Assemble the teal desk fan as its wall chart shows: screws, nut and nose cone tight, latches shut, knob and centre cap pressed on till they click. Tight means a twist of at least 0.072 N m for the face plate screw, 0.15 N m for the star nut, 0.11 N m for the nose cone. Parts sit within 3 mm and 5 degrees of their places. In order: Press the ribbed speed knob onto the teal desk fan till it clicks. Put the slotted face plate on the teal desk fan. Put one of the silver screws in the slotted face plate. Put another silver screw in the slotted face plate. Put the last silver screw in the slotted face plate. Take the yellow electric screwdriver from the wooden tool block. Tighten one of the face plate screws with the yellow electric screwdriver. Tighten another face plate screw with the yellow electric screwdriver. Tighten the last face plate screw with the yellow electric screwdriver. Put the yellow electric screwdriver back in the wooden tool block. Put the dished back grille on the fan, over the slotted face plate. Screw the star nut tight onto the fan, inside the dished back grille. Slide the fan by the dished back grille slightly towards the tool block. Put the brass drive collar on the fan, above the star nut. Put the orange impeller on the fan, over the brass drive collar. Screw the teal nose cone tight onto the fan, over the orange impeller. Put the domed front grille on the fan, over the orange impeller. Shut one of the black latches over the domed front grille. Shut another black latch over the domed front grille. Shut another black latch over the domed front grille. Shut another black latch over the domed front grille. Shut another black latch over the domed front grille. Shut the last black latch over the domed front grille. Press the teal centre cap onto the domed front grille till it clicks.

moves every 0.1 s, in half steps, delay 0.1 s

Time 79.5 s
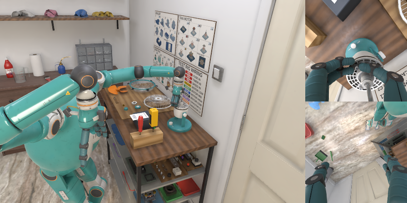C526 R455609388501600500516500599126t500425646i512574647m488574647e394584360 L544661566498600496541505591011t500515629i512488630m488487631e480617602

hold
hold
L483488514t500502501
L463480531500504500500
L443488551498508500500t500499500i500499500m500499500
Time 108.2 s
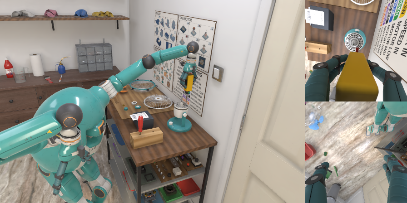C526 R437635384488599505536500593126t500425646i512574647m488574647e376605365 L560622563499600499588501548036t500527645i512475646m488473647e496594587

hold
hold
hold
L498504500
L498508500
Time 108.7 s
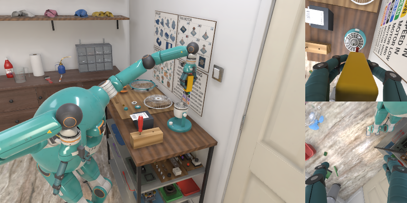C526 R437635384488599505536500593126t500425646i512574647m488574647e376605365 L560623563499600499588501548036t500527645i512475646m488473647e496594588

L500510500
L502512502
L502512502
hold
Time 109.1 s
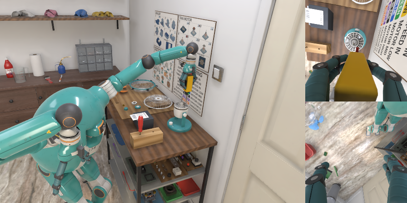C526 R436635383488599505536500593126t500425646i512574647m488574647e376605365 L559623563500600499588501547036t500526645i512475646m488473647e496594588

hold
hold
hold
L500512502
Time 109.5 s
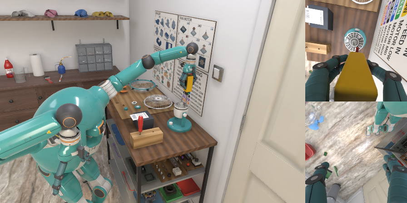C526 R436635383488599505536500593126t500425646i512574647m488574647e376605365 L559623563500600499588501547036t500526645i512475646m488473647e496595588

hold
hold
L502512504
hold
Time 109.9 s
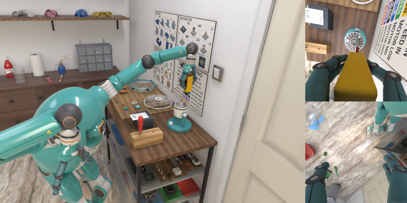C526 R436635383488599505536500593126t500425646i512574647m488574647e376605365 L559623563500600499588500547036t500526645i512475646m488473647e496595588

hold
hold
hold
hold
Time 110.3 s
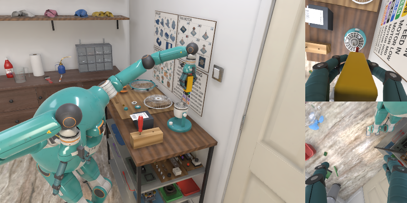C526 R436635383488599505536500593126t500425646i512574647m488574647e376605365 L559623563500600499588501547036t500526645i512475646m488473647e496595588

hold
hold
hold
L500512502
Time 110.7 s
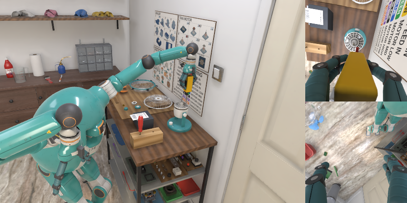C526 R436635383488599505536500593126t500425646i512574647m488574647e376605365 L559624563500600499588501547036t500526645i512475646m488473647e496595588

hold
hold
hold
hold
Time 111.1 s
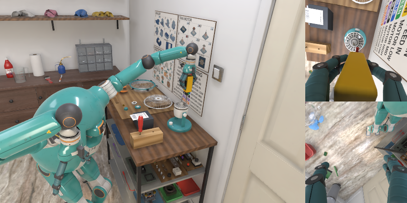C526 R436635383488599505536500593126t500425646i512574647m488574647e376605365 L559624563500600499588500547036t500526645i512475646m488473647e496595588

hold
hold
hold
hold
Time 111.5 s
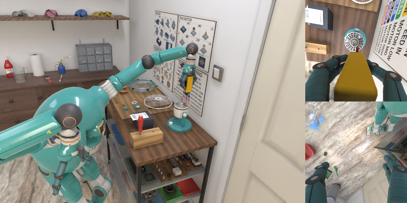C526 R436635384488599505536500593126t500425646i512574647m488574647e376605365 L559624563500600499588501548036t500526645i512474646m488473647e496595588

hold
hold
Lt500473489i500524492
hold
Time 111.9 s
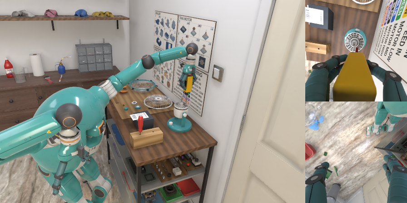C526 R436635384488599505536500593126t500425646i512574647m488574647e376605365 L559624563500600499587501549036t500526645i512474646m488473646e495595588

hold
hold
hold
L504506500500494500500
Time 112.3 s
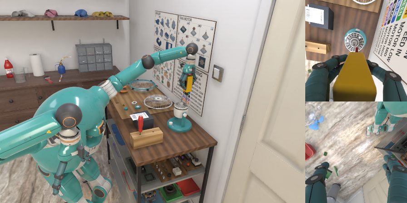C526 R436635384488599505536500593126t500425646i512574647m488574647e376605365 L559624563500600499587501550036t500526645i512474646m488473646e495595588

L504498500500486500500
L502480502500490500500
L503462508
L506462532500506500500
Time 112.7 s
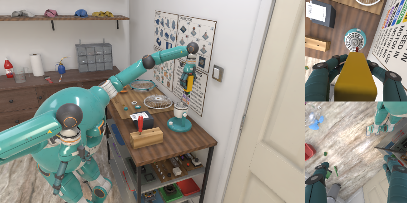C526 R437635384488599505536500593126t500425646i512574647m488574647e376605365 L560620564500600499583501556036t500526645i512474646m488473647e496593586

L509478555502512500500
L493492559500512500500e484494518
L471498546500510500500e469496542
L465506530500508500500e469504546
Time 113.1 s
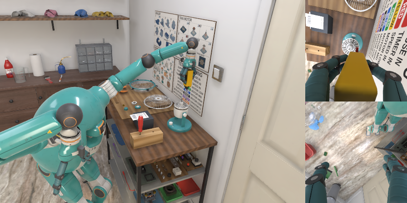C526 R437635384488599505536500593126t500425646i512574647m488574647e376606365 L558618575499600499587501549036t500526645i512474646m488473647e493592590

L476510517
L489510507
hold
hold
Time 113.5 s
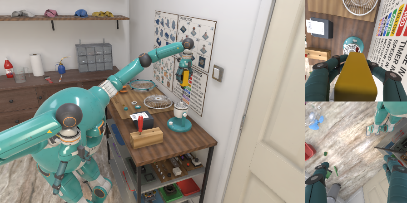C526 R437635384488599505536500593126t500425646i512574647m488574647e376606365 L555620577500600499588501548036t500526645i512474646m488473647e490594595

hold
L498502500
L498506502498500502500
L498506502
hold
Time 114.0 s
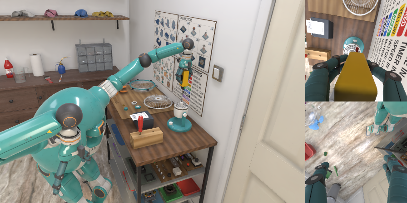C526 R437635384488599505536500593126t500425646i512574647m488574647e376606365 L555620578499600499588502548036t500526645i512474646m488473647e490594595

hold
hold
L500500500
L500502500
L500504500
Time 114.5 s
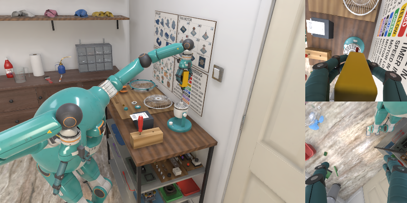C526 R437635384488599505536500593126t500425646i512574647m488574647e376606365 L555621578499600499588502548036t500526645i512474646m488473647e490594595

L500506498
L500506498
L500506500
L500502500500500498500
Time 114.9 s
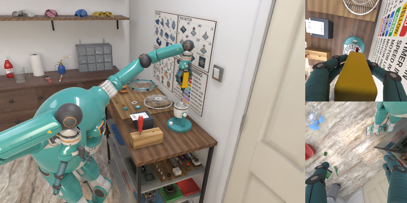C526 R437635384488599505536500593126t500425646i512574647m488574647e376606365 L555623578499600499588502548036t500526645i512474646m488473647e490595596

L500500500
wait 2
L500504500
L500508500
L500510500
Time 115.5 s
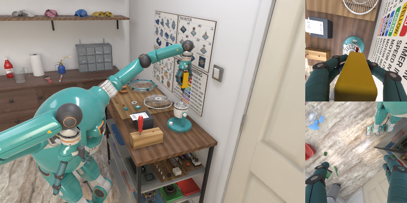C526 R436635384488599505536500593126t500425646i512574647m488574647e376606365 L555623577500600498588501548036t500526645i512474646m488473647e490595596

L500512502
hold
hold
hold
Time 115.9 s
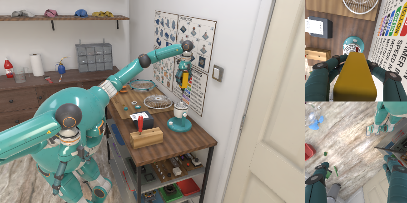C526 R436635383488599505536500593126t500425646i512574647m488574647e376606365 L554623577500600498588501548036t500526645i512474646m488473647e489595597

L502512502
hold
hold
hold
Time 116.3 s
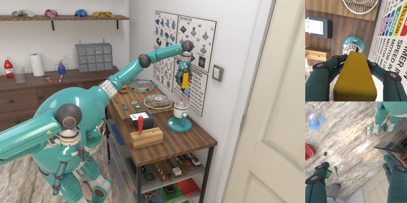C526 R436635383488599505536500593126t500425646i512574647m488574647e376606365 L555623577500600498588501548036t500526645i512474646m488473647e489596597

hold
hold
hold
hold
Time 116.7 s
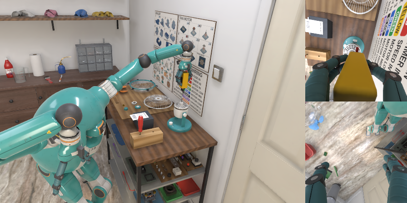C526 R436635383488599505536500593126t500425646i512574647m488574647e376606365 L555623577500600498588501548036t500526645i512474646m488473647e489596597

hold
hold
hold
L502512502
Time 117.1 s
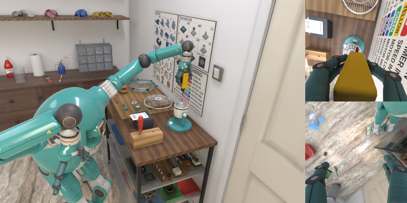C526 R436635383488599505536500593126t500425646i512574647m488574647e376606365 L555623577500600498588501548036t500526645i512474646m488473647e489596597

hold
hold
hold
hold
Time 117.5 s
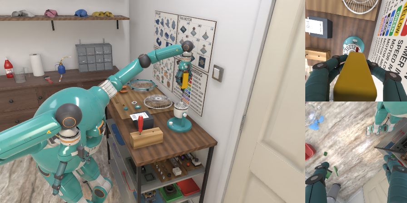C526 R436635383488599505536500593126t500425646i512574647m488574647e376606365 L555623577500600498588501548036t500526645i512474646m488473647e489596597

hold
hold
hold
hold
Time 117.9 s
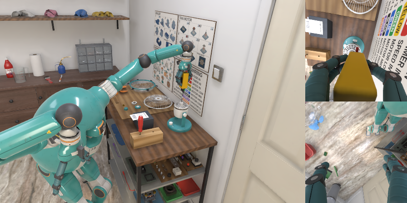C526 R436635383488599505536500593126t500425646i512574647m488574647e376606365 L555624577500600498588501548036t500526645i512474646m488473647e489596597

hold
hold
hold
hold
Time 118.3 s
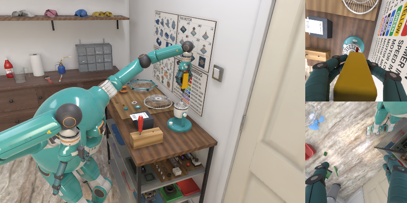C526 R436635383488599505536500593126t500425646i512574647m488574647e376606365 L555624577500600498588501548036t500526645i512474646m488473647e489596597

hold
hold
L500510502
hold
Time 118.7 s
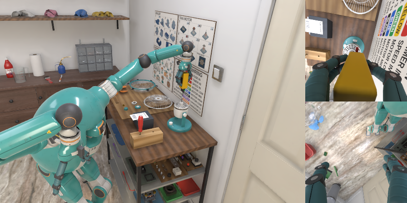C526 R436635383488599505536500593126t500425646i512574647m488574647e376606365 L555624577500600498588501548036t500526645i512474646m488473647e489596597

hold
hold
hold
hold
